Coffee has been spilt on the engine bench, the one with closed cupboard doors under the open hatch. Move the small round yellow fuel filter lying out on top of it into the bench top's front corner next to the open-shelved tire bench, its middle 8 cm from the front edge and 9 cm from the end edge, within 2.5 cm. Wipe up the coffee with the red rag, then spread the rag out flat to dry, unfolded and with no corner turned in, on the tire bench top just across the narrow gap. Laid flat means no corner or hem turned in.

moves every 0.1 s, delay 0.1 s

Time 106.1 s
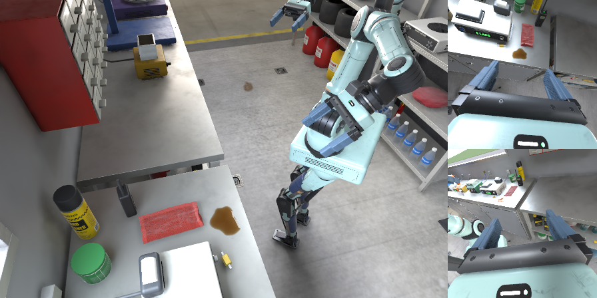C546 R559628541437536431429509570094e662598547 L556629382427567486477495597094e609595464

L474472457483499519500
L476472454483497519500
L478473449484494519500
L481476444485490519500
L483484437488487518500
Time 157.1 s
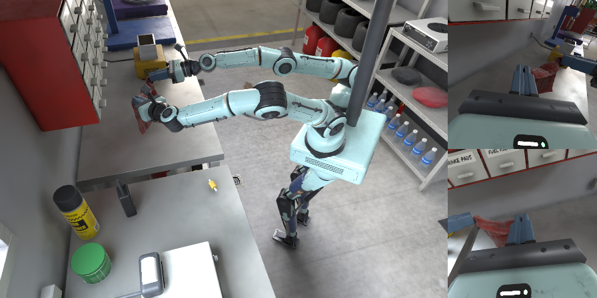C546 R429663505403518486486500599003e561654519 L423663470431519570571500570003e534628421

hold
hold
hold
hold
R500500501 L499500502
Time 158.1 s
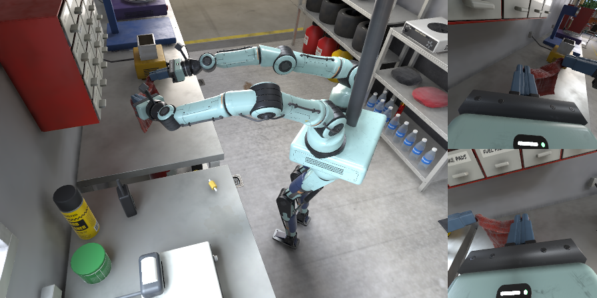C546 R429664509402518488488500599003e561653521 L420664474433519572573500568003e530632424

R498520533500504499500 L476521540500506500500
R499525523 L484525527
R501527511500501499500 L493527514499502499500
R512523496501500493500 L510522500494501496500
R526517485501500486500 L526516490489501491500
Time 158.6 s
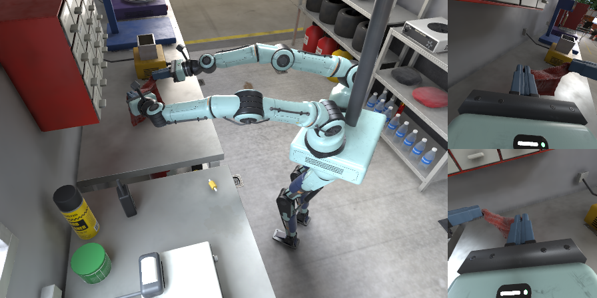C546 R429672521402519492492500600003e561655529 L412672488438520576578500563003e520644433

R541510477502501480500 L542510481484502487500
R552509476502503476500 L552509474481503485500
R557512478502505474500 L557513471480503484500
R558516478502506474500 L559520471480504484500
R557524478502506474500 L558529472479504484500
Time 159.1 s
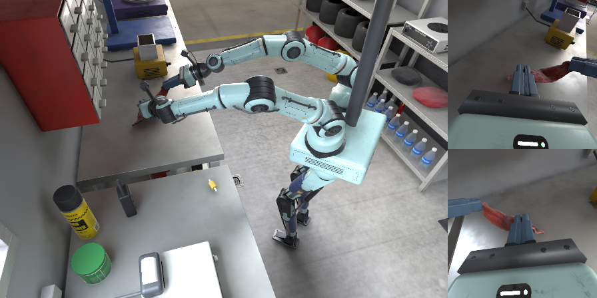C546 R442678511410543492492500600003e568636517 L426677482445543571579501561003e529629431

R554533476502505474500 L556537473479505484500
R551543476501505475500 L552545475480505485500
R547550477501504477500 L548550477481505486500
R543552479501504480500 L543551479484505488500
R538551481501504484500 L539549481487505490500
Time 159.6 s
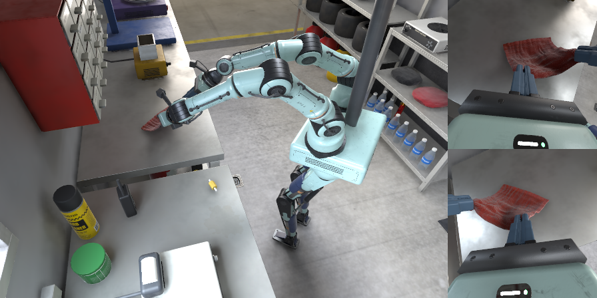C546 R465693501431572499498501600003e578631495 L449694470461572557583501556003e538617432

R532544484501504488500 L533543484490504493500
R525537487500503491500e506511479 L527537487493504495500
R519526490500502494500e505508485 L520527491495503497500
R513518493 L514518493497502498500
R508510496 L508510496
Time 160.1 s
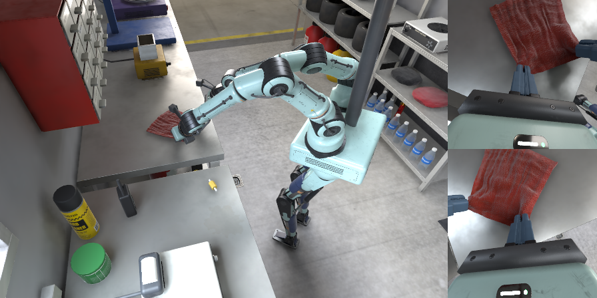C546 R475708495441581501502500600003e580634488 L459708465469581550585500552003e538618432

R504505498500500499500
hold
hold
R500501500
hold
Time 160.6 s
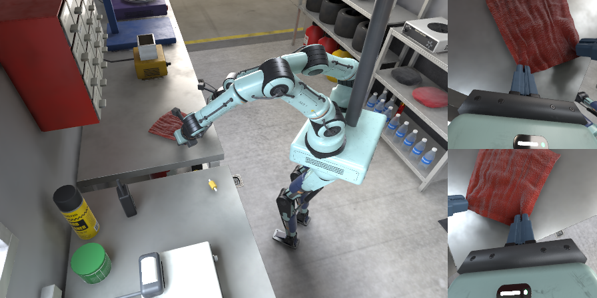C546 R477710494443582501503500600003e580635487 L461711464470582549586500551003e539618431

R500500500500500500515 L500500500500500500515
R500500503 L498500499
R500500506500500500515 L495500497500500500527
R502500512 L491500492
R504500517 L488501488
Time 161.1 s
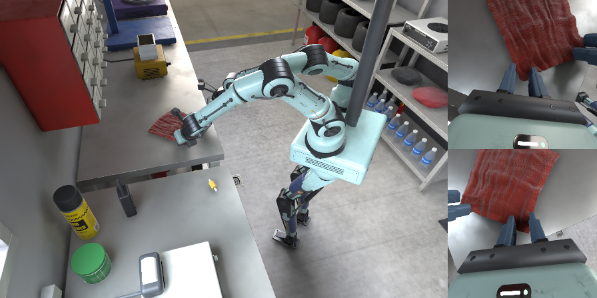C546 R477710495443582501502500600030e580635487 L461710464470582549586500551030e538618431

R507500521 L486500482
R510497522 L487498479
R513488520 L492486478
R515474516500500501540 L499472480501499501540
R518458513500498505540 L511456486504494503540
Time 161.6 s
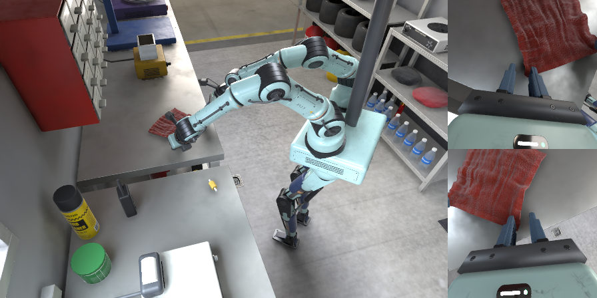C546 R480710502443582501503500600030e581630492 L456710457471582549586500551030e536621430

R521447513500496509540 L523446491507489506540
R524440513499494512526 L533441496510485508526
R525440513499493514500 L537440499511484509500
R522447510500493513500 L533449500510485508500
R517459508500495510500 L526460500508488506500
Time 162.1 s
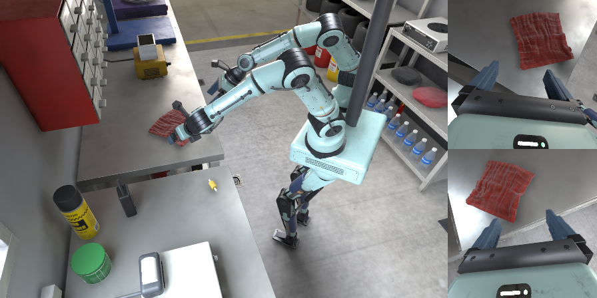C546 R489688508432573497496501600094e596609505 L466688453456573552577501564094e557605430

R510475505500497506500 L516476500
hold
hold
L501499500
hold
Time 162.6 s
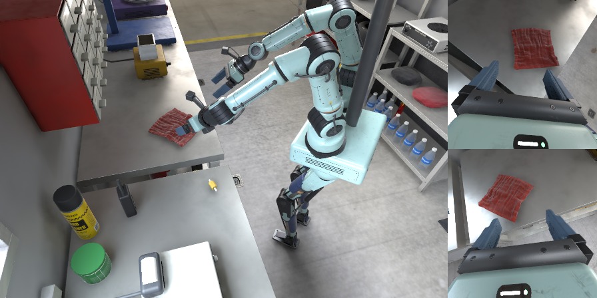C546 R492680509427568495493500600094e601604510 L471680453449569552571500570094e564601431

hold
L498504503499496499460
L495509506499492498460
L491517511498486496462
L489522514498482495500
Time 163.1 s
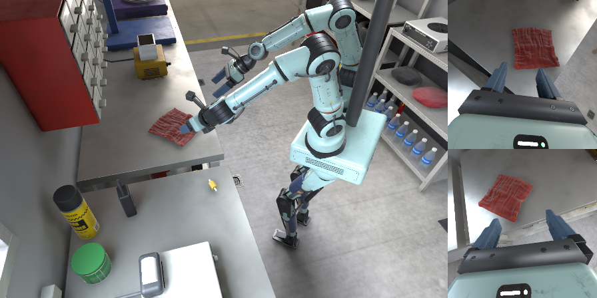C546 R492680509427568495493500600094e601604510 L471681454448569550569500573054e565601431

L488526516497479494500
L488527516497478494500
L489524515497480495500
L490520513498482496500
L491517512499484497500
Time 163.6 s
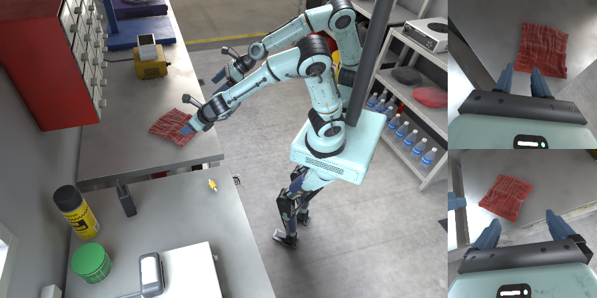C546 R492680509427568495493500600094e601604510 L466691460442576531546498589039e559603433

L492516512499485497500
L493516512499486497500
L493516511499487497500
L493516511499486497500
L491519512498484496500
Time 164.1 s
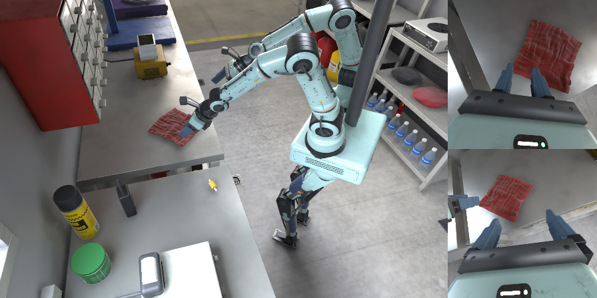C546 R492680509427568495493500600094e601604510 L463697464441579520529498596039e554604440

L489521513497482496500
L487523511497485497500
L487524508498489499500
L489524504
L491522501
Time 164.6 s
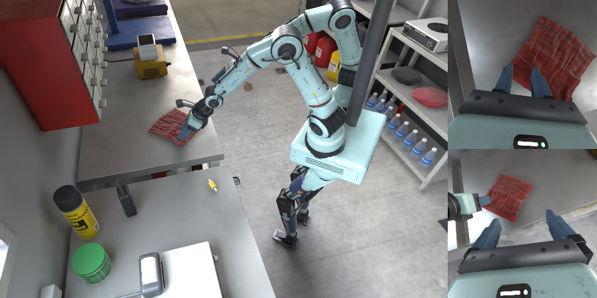C546 R492680509427568495493500600094e601604510 L459706469443582506510500600039e548607460

L494515500
L497508501500500500491
L499503503
L500501505500500500490
R500500500 L501501506
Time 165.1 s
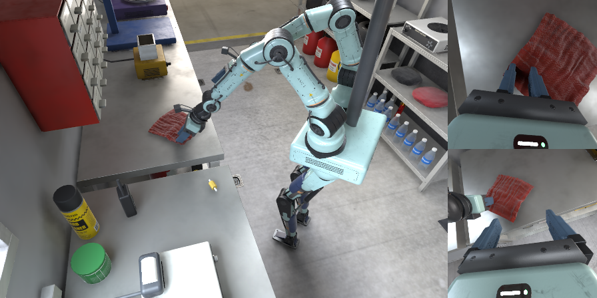C546 R492679509427568495493500600094e601604510 L457711469442581504507500600021e543610463

L501501506500500499491
L501501506
L501501506
L500501505
hold
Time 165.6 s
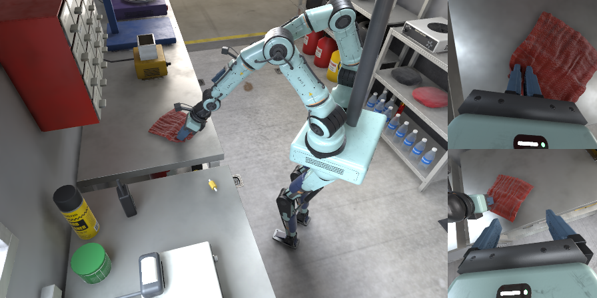C546 R492679509427568495493500600094e601604510 L457711471443582504507500600012e544610465

hold
L500501501500500500503
hold
hold
L501501500500500500497
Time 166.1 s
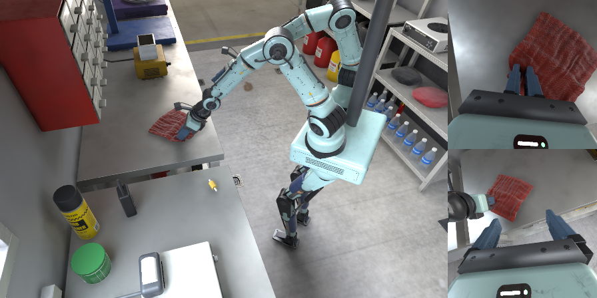C546 R492679509427568495493500600094e601604510 L457711472442582504507500600015e544611465

hold
hold
L500501501500501500488
L500501503
L500501505
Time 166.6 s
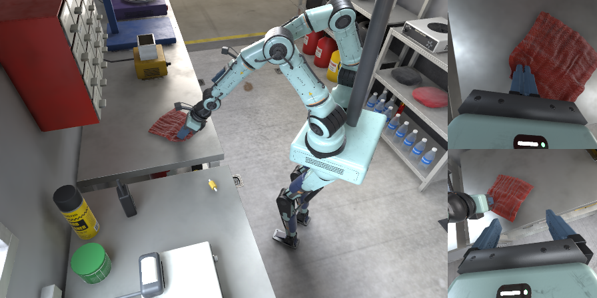C546 R492679509427568495493500600094e601604510 L457711472442581504507500600004e544610465

hold
L501500504
L500494504
L500487504
L499482505
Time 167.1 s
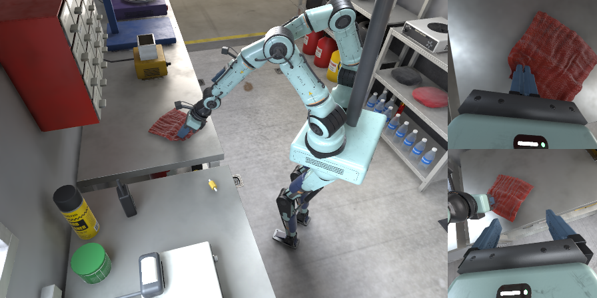C546 R492680509427568495493500600094e601604510 L457711474442582504508500600004e544610466

L499481505e511494512
L499486504e509496511
Le505498508
hold
hold
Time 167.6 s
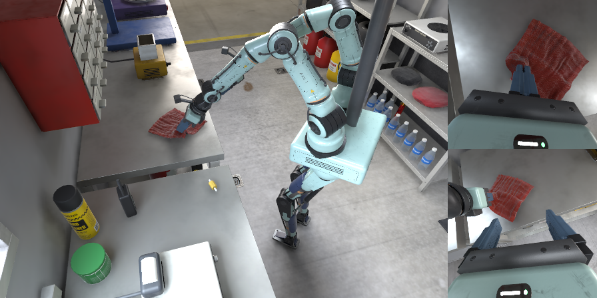C546 R492679509427568495493500600094e601604510 L457705475442582504508500600004e548608469

L500499500
hold
L500501500
L500508501
L499515502
L499519503
L499519503500499500512
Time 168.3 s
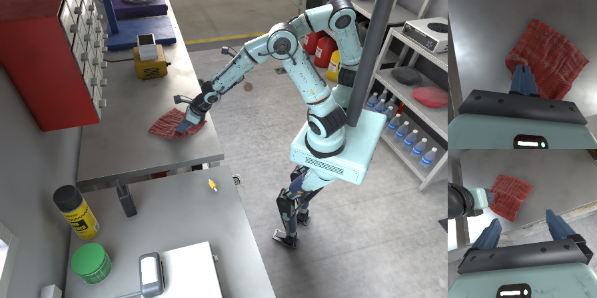C546 R492679509427568495493500600094e601604510 L457707475442582505508500600004e547609470

L499513498
L500508493500500500523
L500503487
L502501484500500500513
L502501483
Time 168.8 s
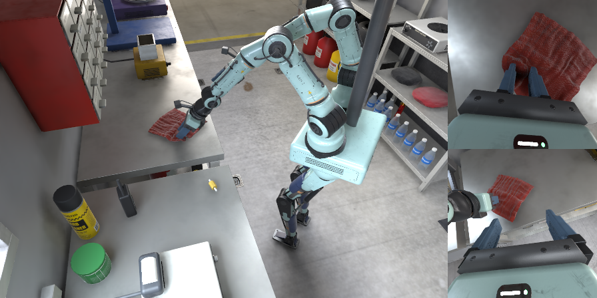C546 R492679509427568495493500600094e601604510 L457711474442581504507500600029e544611468

L502501483500500499512
L501501484
L500501486500500499508
L500501489
L500500491
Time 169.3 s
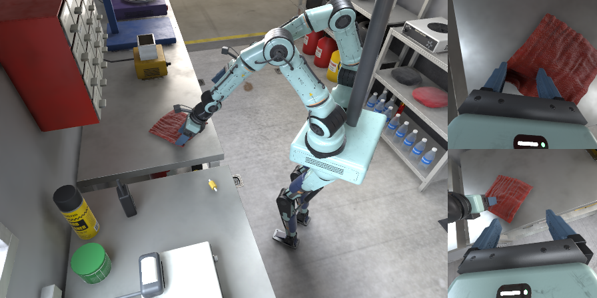C546 R492679509427568495493500600094e601604510 L457711468443582504507500600062e543610463

L502492494
L504483497500500500532
L510470499500502502500
L516462500500504504500
L522459500501506506500
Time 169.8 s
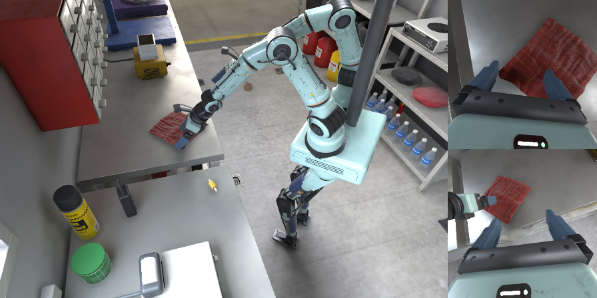C546 R492680509427568495493500600094e601604510 L458707466442582504508500600094e546608461

L526460500501507508500
L525464500501508508500
L522471500501507507500
L519476500501506505500
L516479500501505504500
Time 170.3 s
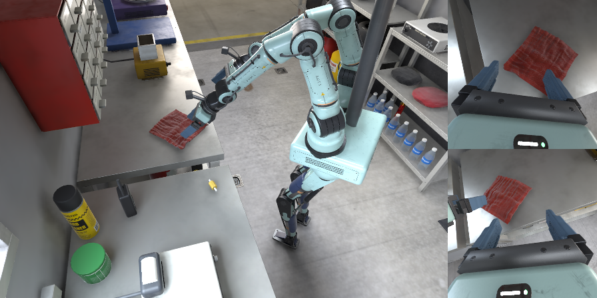C546 R492679509427568495493500600094e601604510 L468691465435575511517500598094e564598450

L515481501501504504500
L515481501501504504500
L514482500501504504500
L511486500
L507492500500502502500
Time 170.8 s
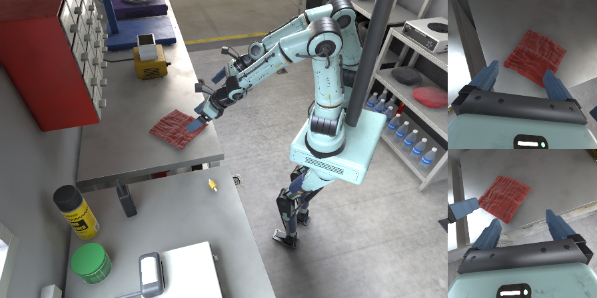C546 R492679509427568495493500600094e601604510 L473684466432572516523500597094e571596445

hold
hold
L500499500
hold
L499499500500500500460
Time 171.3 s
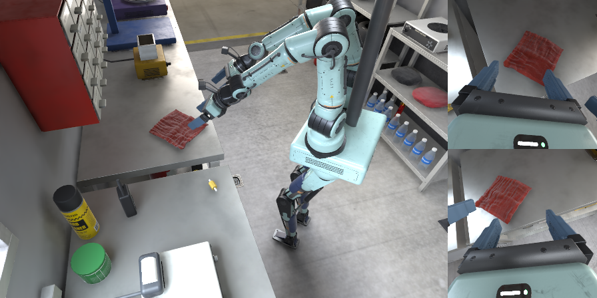C546 R492679509427568495493500600094e601604510 L475682466431571517525500597094e574595444

L497502499500498499460
L493507499500495498460
L490512499500493497479
L487516499500490497500
L486519499500489496500
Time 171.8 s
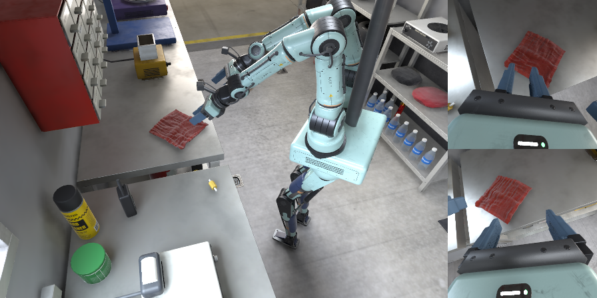C546 R492679509427568495493500600094e601604510 L473684465432572514520500598033e570596449

L484522498500487495500
L482526498500486494500
L478531498501483493500e467519555
L475536498501480492500e463529567
L472540498501478491500e461541579
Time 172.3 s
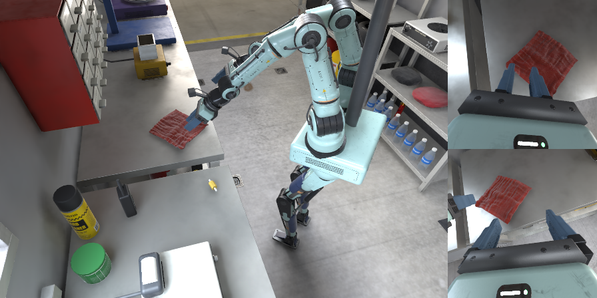C546 R492679509427568495493500600094e601604510 L467691465435576503503499600033e563599462

R500500500 L473541499501480492500e461548575
L477539499500485494500e466545556
L482534498500491497500e473535533
L487529498
L491521498
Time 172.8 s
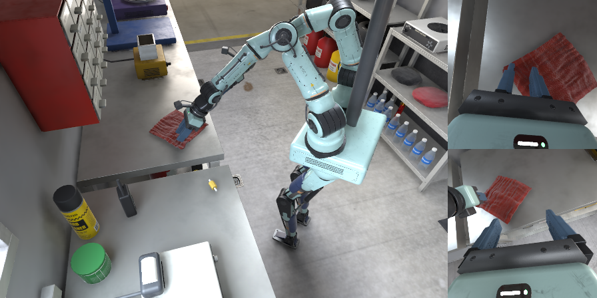C546 R492679509427568495493500600094e601604510 L457707464444582488479500598033e547616488

L495512498
L498506500500500500490
L498502503
L498501506500500500490
L498501508500500500490
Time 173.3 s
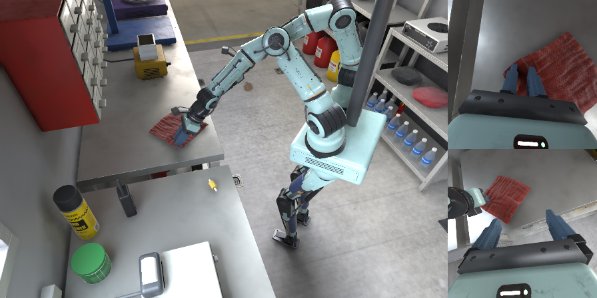C546 R492679509427568495493500600094e601604510 L455711464444582487478500598023e545618488

L498501509500500500490
L498501508500500500494
L499501507500500500494
L499501504500500500495
L500496502e502498499
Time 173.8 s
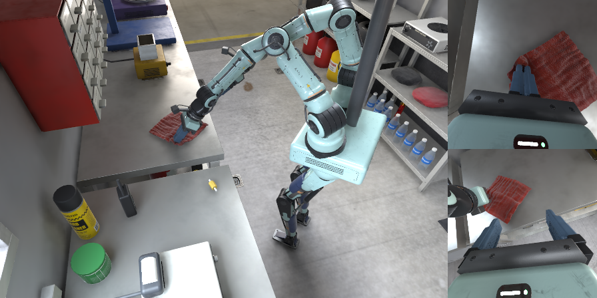C546 R492679509427568495493500600094e601604510 L454711467444582487478500598004e546620491

L500487501e505493497
L500479500e509490496
L500474499e511488496
L500477499e509490496
L500484499
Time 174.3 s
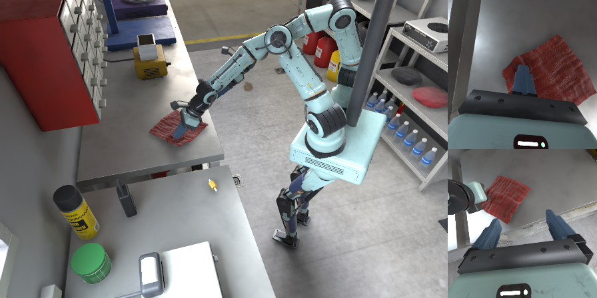C546 R492679509427568495493500600094e601604510 L454706467444582487478500598000e548617490

hold
hold
hold
hold
L502502495501498496500
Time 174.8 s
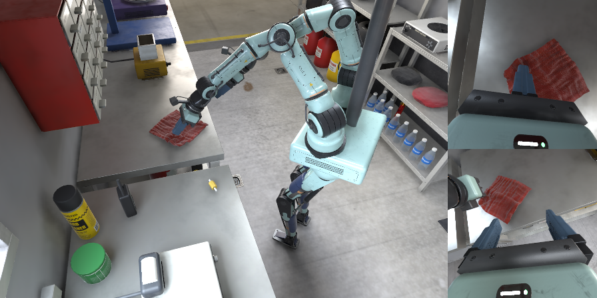C546 R492679509427568495493500600094e601604510 L454702467444582487478500598000e549616489

L504504488503497493500
L506507479504494487500
L508509473505492484500
L509510472505492483500e479517497
L508511475505493485500e479519498
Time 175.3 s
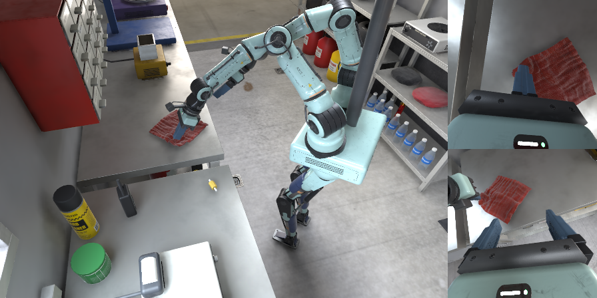C546 R492679509427568495493500600094e601604510 L456705459458590488471500596000e544619488

L506513483503495489500e483516499
L503514491e488512499
L500514499e492507499
L498512504e495505499
L497510505
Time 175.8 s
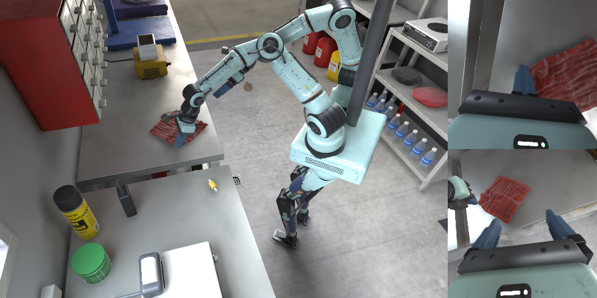C546 R492679509427568495493500600094e601604510 L457710456468594488467500594000e540624488

L498509505
L499507503
hold
L501502497
L502501492e499500499
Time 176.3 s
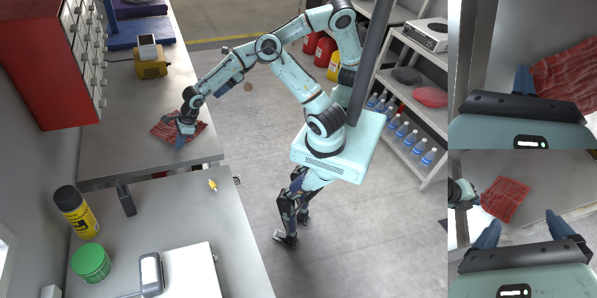C546 R492679509427568495493500600094e601604510 L457712457467594488467500594000e539625488

L504501488e498501498
L504501485e498501499
L504501485e498501499
L504500487e498502499
L503501491e499502500
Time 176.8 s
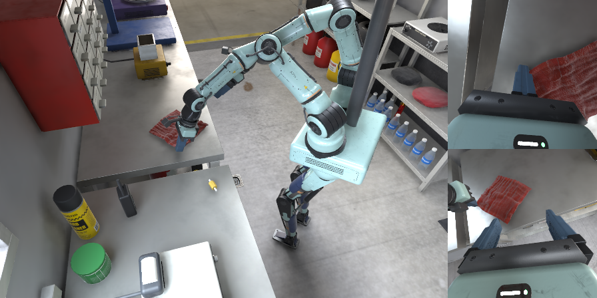C546 R492679509427568495493500600094e601604510 L458712452467594488467500594000e538625488

L502499495
L501489498
L501478500500501501540
L505469500499505506540
L512465499498509511540
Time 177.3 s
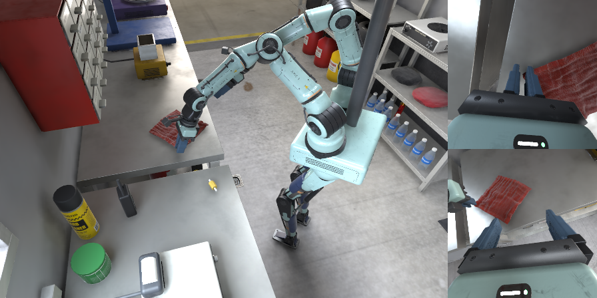C546 R492679509427568495493500600094e601604510 L459709451467594489467500594031e539624488

L519466498497513515540
L523468496497514517539
L524471496496515518500
L524474496496515517500
L521479497496513515500
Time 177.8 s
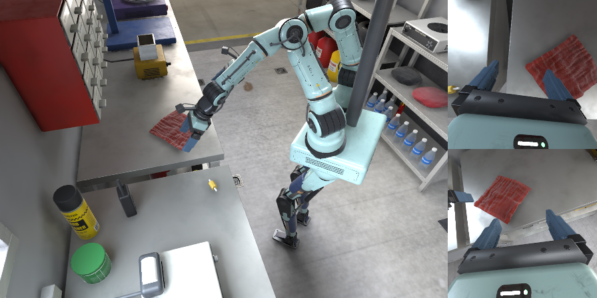C546 R492679509427568495493500600094e601604510 L466695450446584493484498599094e554607478

L517485498497510511500
L511493499
L505497500499503503500
hold
L500500500
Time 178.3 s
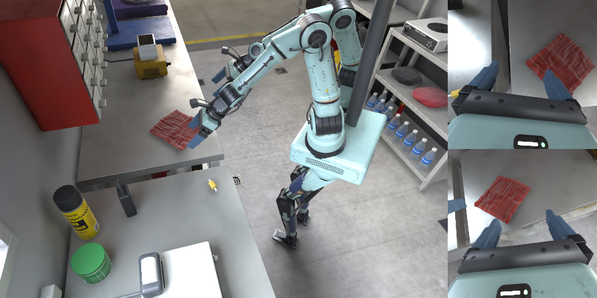C546 R492679509427568495493500600094e601604510 L471690449436577497495500600094e566597458

hold
hold
L500500500
hold
hold
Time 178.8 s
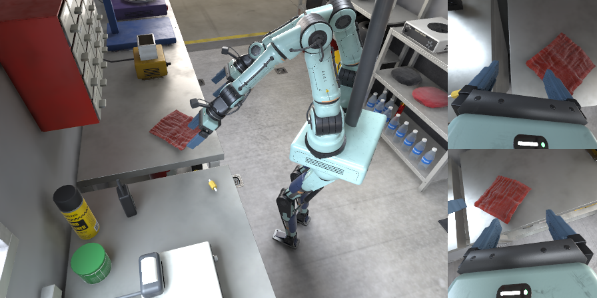C546 R492679509427568495493500600094e601604510 L471690449436576497495500600094e566597457

hold
hold
hold
hold
hold
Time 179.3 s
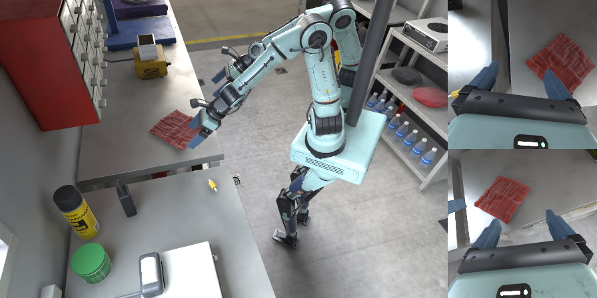C546 R492679509427568495493500600094e601604510 L471690449436576497495500600094e566597457

done
